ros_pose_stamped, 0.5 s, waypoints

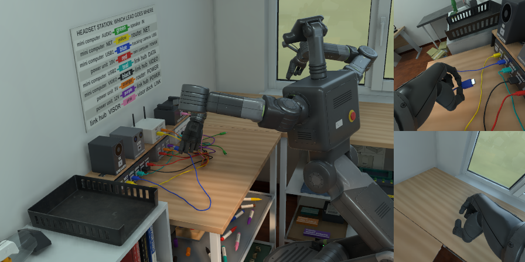R 397 -336 266, 35 21 -91, 52 -85 0, 6, tips 18 32 107, 18 63 107, 7 44 74, -10 40 66, -21 39 59. L 432 365 122, 26 15 -95, 55 -84 2, 0, tips 17 -37 107, 22 -52 108, 6 -44 70, -10 -41 62, -21 -40 56. Base. Camera -786 1531 907, 65 -66 -38, -73 -68 -6
right_pose: {position: {x: 0.3974, y: -0.3363, z: 0.2664}, orientation: {x: -0.941, y: -0.266, z: -0.201, w: 0.054}}
right_gripper: {position: 0.0064}
right_thumb: {thumb_x: 0.0177, thumb_y: 0.0319, thumb_z: 0.1065}
right_index: {index_x: 0.0178, index_y: 0.0626, index_z: 0.1074}
right_middle: {middle_x: 0.0067, middle_y: 0.0439, middle_z: 0.0743}
right_ring: {ring_x: -0.0095, ring_y: 0.0401, ring_z: 0.0657}
right_little: {little_x: -0.0213, little_y: 0.0392, little_z: 0.0594}
left_pose: {position: {x: 0.4319, y: 0.3653, z: 0.1219}, orientation: {x: -0.946, y: -0.285, z: -0.150, w: 0.036}}
left_gripper: {position: 0.0000}
left_thumb: {thumb_x: 0.0171, thumb_y: -0.0372, thumb_z: 0.1068}
left_index: {index_x: 0.0216, index_y: -0.0516, index_z: 0.1084}
left_middle: {middle_x: 0.0065, middle_y: -0.0437, middle_z: 0.0698}
left_ring: {ring_x: -0.0095, ring_y: -0.0407, ring_z: 0.0623}
left_little: {little_x: -0.0209, little_y: -0.0399, little_z: 0.0563}
base: {forward: 0.0000, left: 0.0000, turn_left: 0.000}

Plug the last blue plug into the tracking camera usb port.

right_pose: {position: {x: 0.3978, y: -0.3360, z: 0.2664}, orientation: {x: -0.941, y: -0.266, z: -0.201, w: 0.054}}
right_gripper: {position: 0.0062}
right_thumb: {thumb_x: 0.0176, thumb_y: 0.0321, thumb_z: 0.1065}
right_index: {index_x: 0.0179, index_y: 0.0629, index_z: 0.1074}
right_middle: {middle_x: 0.0066, middle_y: 0.0440, middle_z: 0.0745}
right_ring: {ring_x: -0.0095, ring_y: 0.0401, ring_z: 0.0653}
right_little: {little_x: -0.0207, little_y: 0.0390, little_z: 0.0591}
left_pose: {position: {x: 0.5284, y: 0.4248, z: 0.1130}, orientation: {x: -0.951, y: -0.258, z: -0.169, w: 0.035}}
left_gripper: {position: 0.0006}
left_thumb: {thumb_x: 0.0181, thumb_y: -0.0472, thumb_z: 0.1018}
left_index: {index_x: 0.0206, index_y: -0.0436, index_z: 0.1024}
left_middle: {middle_x: 0.0064, middle_y: -0.0437, middle_z: 0.0700}
left_ring: {ring_x: -0.0096, ring_y: -0.0406, ring_z: 0.0615}
left_little: {little_x: -0.0206, little_y: -0.0399, little_z: 0.0564}
